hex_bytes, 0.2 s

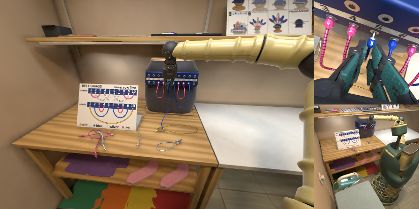R 75 223 682, 3 90 44, 100 0 -7, 12. Head -9 28. Camera 1290, 0 47 88, 100 0 0

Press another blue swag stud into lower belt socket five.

8147F57DC800800800EA9800800
